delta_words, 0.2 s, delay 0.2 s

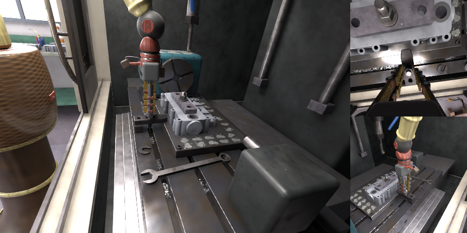R -72 278 567, 0 100 0, 18 0 -98, 33. Camera 359, 4 47 88, 100 -8 0

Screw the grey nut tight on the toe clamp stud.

R right 1 ccw 54
